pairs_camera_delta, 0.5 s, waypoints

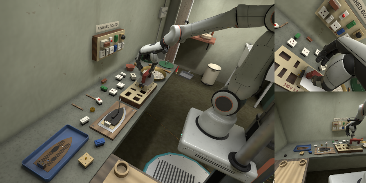R 52 -144 1023, -11 74 67, -88 -39 28, 46, tips 21 33 177, 34 100 178, 9 100 178, -14 57 94, -30 56 85. Camera 642, 17 -81 -56

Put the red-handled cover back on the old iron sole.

position x=+31 y=-23 z=+68 rotation rx=-6.9 ry=-2.9 rz=+2.5 grip=+1 thumb thumb_x=+0 thumb_y=+0 thumb_z=+0 index index_x=+0 index_y=+0 index_z=+0 middle middle_x=+0 middle_y=+0 middle_z=+0 ring ring_x=+0 ring_y=+0 ring_z=+0 little little_x=+0 little_y=+0 little_z=+0
